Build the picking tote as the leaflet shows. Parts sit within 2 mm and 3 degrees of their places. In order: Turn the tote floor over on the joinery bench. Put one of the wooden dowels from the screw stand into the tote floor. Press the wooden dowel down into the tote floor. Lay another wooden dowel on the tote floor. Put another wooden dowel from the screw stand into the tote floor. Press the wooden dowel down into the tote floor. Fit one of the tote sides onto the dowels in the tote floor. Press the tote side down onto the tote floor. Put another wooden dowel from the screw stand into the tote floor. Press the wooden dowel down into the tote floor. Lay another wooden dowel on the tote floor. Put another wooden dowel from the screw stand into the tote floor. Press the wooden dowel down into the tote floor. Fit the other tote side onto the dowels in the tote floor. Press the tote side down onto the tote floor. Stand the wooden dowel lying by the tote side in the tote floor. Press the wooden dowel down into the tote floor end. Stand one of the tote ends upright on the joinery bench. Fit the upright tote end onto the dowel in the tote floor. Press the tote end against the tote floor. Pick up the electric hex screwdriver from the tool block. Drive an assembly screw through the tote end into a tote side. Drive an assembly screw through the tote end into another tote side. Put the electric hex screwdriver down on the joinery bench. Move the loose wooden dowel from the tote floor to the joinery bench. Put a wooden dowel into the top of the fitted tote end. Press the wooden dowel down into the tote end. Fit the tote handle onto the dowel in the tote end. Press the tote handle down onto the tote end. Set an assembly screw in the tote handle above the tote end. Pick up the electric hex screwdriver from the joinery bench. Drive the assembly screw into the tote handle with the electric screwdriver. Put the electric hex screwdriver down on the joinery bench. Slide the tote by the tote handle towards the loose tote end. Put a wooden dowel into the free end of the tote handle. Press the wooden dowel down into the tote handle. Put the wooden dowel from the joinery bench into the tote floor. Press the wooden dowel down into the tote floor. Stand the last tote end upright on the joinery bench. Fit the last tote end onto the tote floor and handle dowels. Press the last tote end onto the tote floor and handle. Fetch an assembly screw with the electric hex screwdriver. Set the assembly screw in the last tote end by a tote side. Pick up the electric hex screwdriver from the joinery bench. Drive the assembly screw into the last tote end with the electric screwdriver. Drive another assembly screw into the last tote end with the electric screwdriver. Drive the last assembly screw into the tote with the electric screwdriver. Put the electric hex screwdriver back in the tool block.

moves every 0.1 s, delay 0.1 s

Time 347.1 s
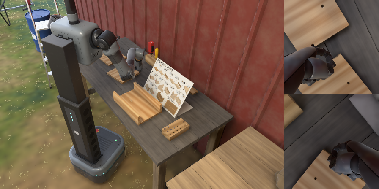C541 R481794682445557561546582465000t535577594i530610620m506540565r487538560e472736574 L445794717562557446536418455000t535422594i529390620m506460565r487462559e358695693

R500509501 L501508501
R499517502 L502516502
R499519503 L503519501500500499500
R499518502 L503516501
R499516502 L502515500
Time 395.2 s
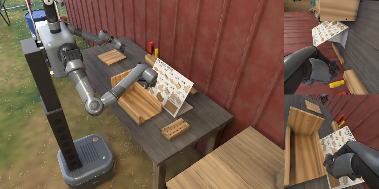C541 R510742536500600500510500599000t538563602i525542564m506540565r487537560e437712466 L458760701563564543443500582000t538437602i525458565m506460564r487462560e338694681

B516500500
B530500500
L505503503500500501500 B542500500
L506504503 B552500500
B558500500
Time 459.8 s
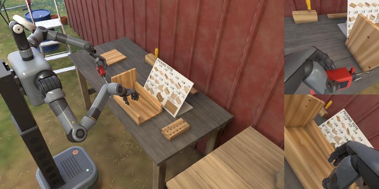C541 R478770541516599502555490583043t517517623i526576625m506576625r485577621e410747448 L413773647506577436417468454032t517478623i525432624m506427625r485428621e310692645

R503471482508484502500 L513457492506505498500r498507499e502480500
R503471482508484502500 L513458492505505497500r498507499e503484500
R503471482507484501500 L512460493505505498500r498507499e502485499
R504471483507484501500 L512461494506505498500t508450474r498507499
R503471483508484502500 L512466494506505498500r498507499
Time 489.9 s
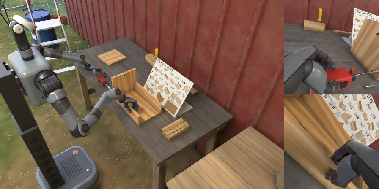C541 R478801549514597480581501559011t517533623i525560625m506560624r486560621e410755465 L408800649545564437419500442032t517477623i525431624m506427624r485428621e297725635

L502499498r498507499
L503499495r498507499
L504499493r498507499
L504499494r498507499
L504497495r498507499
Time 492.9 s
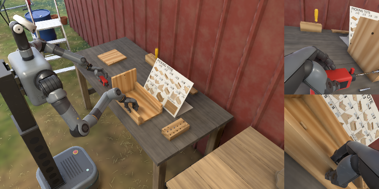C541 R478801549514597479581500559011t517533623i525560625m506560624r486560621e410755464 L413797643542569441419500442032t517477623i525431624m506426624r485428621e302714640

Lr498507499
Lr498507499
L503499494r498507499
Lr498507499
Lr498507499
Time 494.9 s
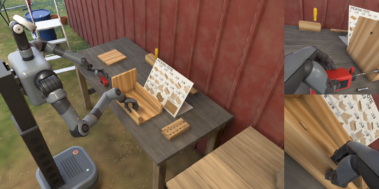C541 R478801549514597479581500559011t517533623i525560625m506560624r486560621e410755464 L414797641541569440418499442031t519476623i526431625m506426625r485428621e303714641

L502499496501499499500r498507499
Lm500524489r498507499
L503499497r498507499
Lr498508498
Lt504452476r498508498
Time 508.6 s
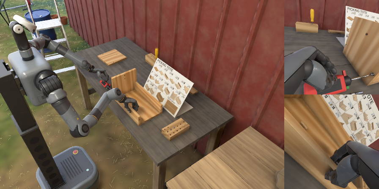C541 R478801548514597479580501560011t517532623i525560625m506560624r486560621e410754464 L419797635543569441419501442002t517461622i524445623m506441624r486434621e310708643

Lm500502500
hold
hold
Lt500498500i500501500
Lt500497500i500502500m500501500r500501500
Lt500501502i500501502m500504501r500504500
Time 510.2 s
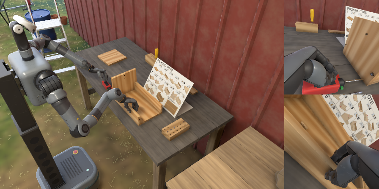C541 R478801548514597480580501560011t517532623i525560625m506560624r486560621e410754464 L419797635543569441419500442000t516455622i524449625m506450624r487448621e311708643

L502500497t501498498i500503499m500500501
L502500497t500501500i500501500m500499501
Li500501500
Rt509549469 L501500499t500499499
Li500501499
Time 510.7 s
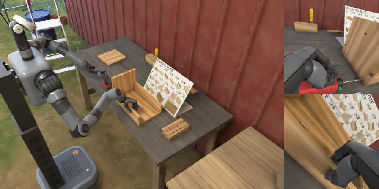C541 R478801548514597480580501560011t517532623i525560625m506560624r486560621e410754464 L420797634543569441419500442000t516459623i524448625m506449625r487448621e312707643

hold
hold
hold
Lm500501500
Li500502500
hold
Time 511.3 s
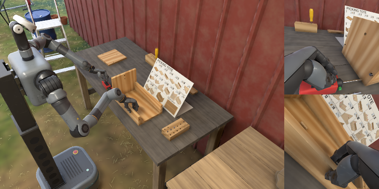C541 R478801548514597480580501560011t517532623i525560625m506560624r486560621e410754464 L420797634543569441419500442000t516459622i524448625m506449625r487448621e313707643

Lm500501499
Lt501497500i500502499
hold
hold
hold
L501499498
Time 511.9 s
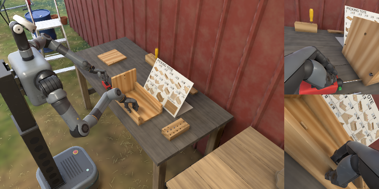C541 R478801548514597480580501560011t517532623i525560625m506560624r486560621e410754464 L420797634543569441419500442000t516459623i524448625m506449624r487448621e313707643

L501499497
L502500497
L502501498
L501500499
hold
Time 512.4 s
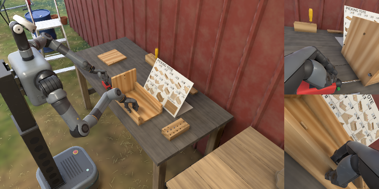C541 R478801548514597480580501560011t517532623i525560625m506560624r486560621e410754464 L421797633543569441419500442000t516459623i524448625m506449624r487448621e314706644

hold
hold
hold
L500500499
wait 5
L501500499
L502500498
L503500497
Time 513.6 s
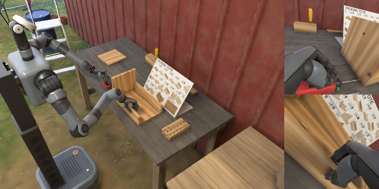C541 R478801548514597480580501560011t517532623i525560625m506560624r486560621e410754464 L421797632543569441419500442000t516459623i524448625m506449624r487448621e315705644

L502500497
L501500498
hold
hold
hold
hold
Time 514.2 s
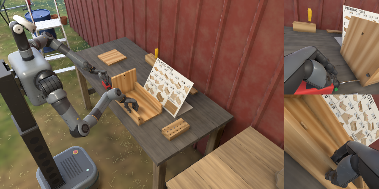C541 R478801548514597480580501560011t517532623i525560625m506560624r486560621e410754464 L422797631543569441419500442000t516459623i524448625m506449624r487448621e317705644

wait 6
L501500499
L502500497
L502500497
L502499497
hold
L501500499
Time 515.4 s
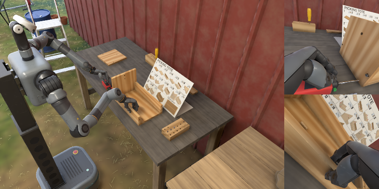C541 R478801548514597480580501560011t517532623i525560625m506560624r486560621e410754464 L423797630543569441419500442000t516459623i524448625m506449624r487448621e318704644

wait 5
Lt501497500i500503499
hold
hold
hold
L501500498t500497499
L502500497
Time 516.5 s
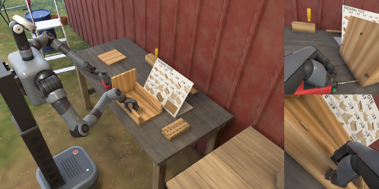C541 R478801548514597480580501560011t517532623i525560625m506560624r486560621e410754464 L423797630543569441419500442000t516459623i524448625m506449624r487448621e318704644

L502500497
L502499498t501498499
hold
L500500499
hold
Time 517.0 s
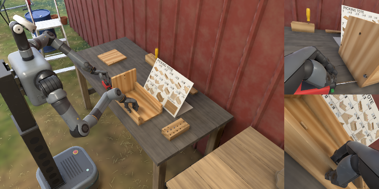C541 R478801548514597480580501560011t517532623i525560625m506560624r486560621e410754464 L424797629543569441419500442000t516459623i524448625m506449624r487448621e320703644

Li500502499
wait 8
L501500499
L502500498
L503500497
L502500497
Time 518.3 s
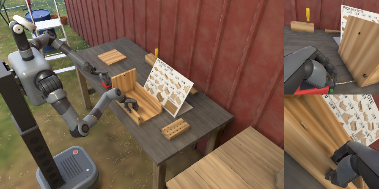C541 R478801548514597480580501560011t517532623i525560625m506560624r486560621e410754464 L424797628543569441419500442000t516459623i524448625m506449624r487448621e321703644

hold
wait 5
L501500499
hold
hold
hold
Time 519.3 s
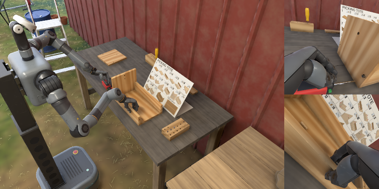C541 R478801548514597480580501560011t517532623i525560625m506560624r486560621e410754464 L425797627543569441419500442000t516459623i524448625m506449624r487448621e322702644

hold
L501499499
L502499497
L502500496
Rr500493498 L502500497
L501500498
hold
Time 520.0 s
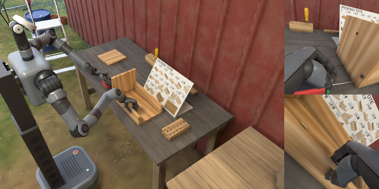C541 R478801548514597480580501560011t517532623i525560625m506560624r486560621e410754464 L426797626543569441419500442000t516459623i524448625m506449624r487448621e324702644

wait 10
L501500499
L502500498
L502500497
L502500497i500503499
hold
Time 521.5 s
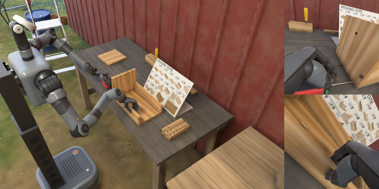C541 R478801548514597479580501560011t517532623i525560625m506560624r486560621e410754464 L426797625543569441419500442000t516459623i524448625m506449624r487448621e325701644

hold
hold
Rr500492497
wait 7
L501500498
L502500497
hold
L502500498
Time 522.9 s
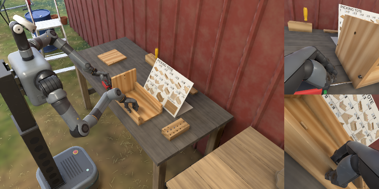C541 R478801548514597479580501560011t517532623i525560625m506560624r486560621e410754464 L427797624543569441419500442000t516459623i524448625m506449624r487448621e326701644

hold
hold
hold
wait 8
L501500499
L502500497
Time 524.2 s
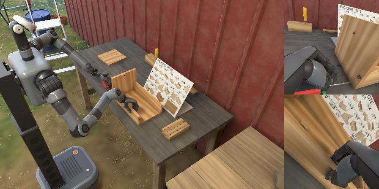C541 R478801548514597479580501560011t517532623i525560625m506560624r486560621e410754464 L428797623543569441419500442000t516459623i524448625m506449624r487448621e327701643

L502499497
L502499497
L501500498t500498499
hold
hold
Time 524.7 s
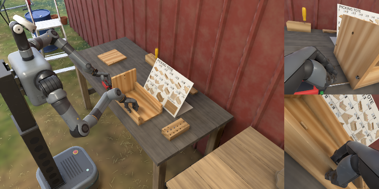C541 R478801548514597479580501560011t517532623i525560625m506560624r486560621e410754464 L429797622543569441419500442000t516459623i524448625m506449624r487448621e328700643

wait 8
L501500498
L502500497
L502500497
L502500498
hold
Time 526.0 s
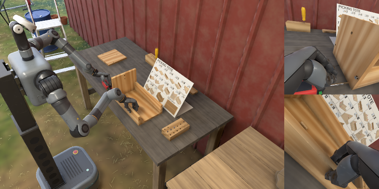C541 R478801548514597479580501560011t517532623i525560625m506560624r486560621e410754464 L429797621543569441419500442000t516459623i524448625m506449624r487448621e329700643

hold
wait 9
L499499501
L498498503
L497498502501502499500
L497499500502503499500t501497500i500503499
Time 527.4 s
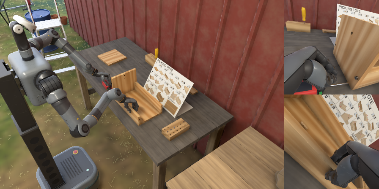C541 R478801548514597479580501560011t517532623i525560625m506560624r486560621e410754464 L429796621543569441419500442000t516459623i524448625m506449624r487448621e329700643

L497500499502504499500
L498500499501504499500
L498500501
L498499503
L498500502
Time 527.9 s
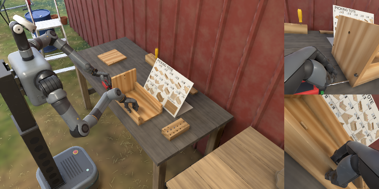C541 R478801548514597479580501560011t517532623i525560625m506560624r486560621e410754464 L428796622540570441416503447000t516459623i524448625m506449624r487448621e325702643

L498500502
L498500503
L498500503
L498500503
L498500502
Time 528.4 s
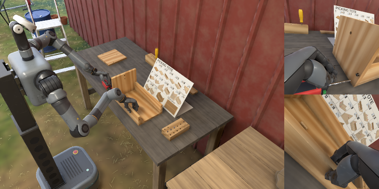C541 R478801548514597479580501560011t517532623i525560625m506560624r486560621e410754464 L427796623540569440416503447000t516459623i524448625m506449624r487448621e323703644

L499500501t500498499i500502500
Rt509548470r500492497
Li500503499
L500500500
Lt501497499
hold
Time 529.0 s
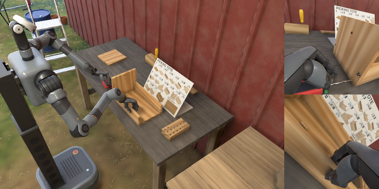C541 R478801548514597479580501560011t517532623i525560625m506560624r486560621e410754464 L426796624540569440416503446000t516459623i524448625m506449624r487448621e322703644

L499499504502501501500t500501500i500499500m500498500r500497501
L496499511506501504500t500515502i501485502m500486502r499484502
L494499516508500506500t500530501i502474501m500469501r498474501
L494498518509500506500t500533500i503472500m500467500r498473500
L494499519509500507500t501522499i502477498
